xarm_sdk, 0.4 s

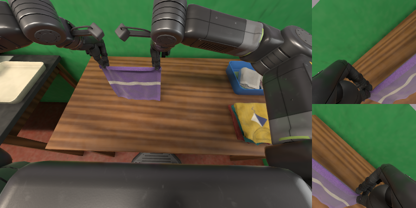R 441 9 264, 0 0 -100, 100 10 0, 0, tips 15 36 126, 25 50 126, 5 53 126, -10 43 56, -22 42 51. L 441 221 266, 1 -1 -100, -99 10 -1, 0, tips 13 -40 125, 25 -49 125, 6 -52 126, -10 -43 56, -22 -42 51. Base. Camera 79 3 569, 50 1 -86, 2 -100 0
right.set_servo_cartesian([440.5, 9.4, 264.5, 179.9, -0.1, 95.7])
right.set_gripper_position(1)
right.move_thumb(14.7, 36.4, 125.7)
right.move_index(25.3, 50.3, 125.7)
right.move_middle(5.4, 52.7, 125.6)
right.move_ring(-10.5, 42.7, 55.9)
right.move_little(-21.9, 42.0, 51.0)
left.set_servo_cartesian([440.6, 220.8, 265.7, -179.7, -0.3, -95.9])
left.set_gripper_position(0)
left.move_thumb(13.4, -39.8, 125.1)
left.move_index(24.6, -48.5, 125.2)
left.move_middle(6.1, -52.1, 126.1)
left.move_ring(-10.3, -43.1, 55.9)
left.move_little(-22.0, -42.2, 50.6)
base.move(0.0, 0.0, 0.0)

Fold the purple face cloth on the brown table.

right.set_servo_cartesian([448.9, 9.5, 222.3, 180.0, 0.0, 95.7])
right.set_gripper_position(0)
right.move_thumb(20.2, 77.6, 104.7)
right.move_index(17.7, 31.4, 117.2)
right.move_middle(4.9, 35.3, 115.7)
right.move_ring(-10.6, 42.4, 55.9)
right.move_little(-21.3, 41.1, 51.6)
left.set_servo_cartesian([449.0, 221.9, 223.4, -179.7, -0.3, -96.0])
left.move_thumb(19.6, -77.4, 104.8)
left.move_index(18.5, -31.6, 117.2)
left.move_middle(4.2, -33.8, 115.3)
left.move_ring(-10.8, -43.5, 55.4)
left.move_little(-21.3, -41.3, 51.3)
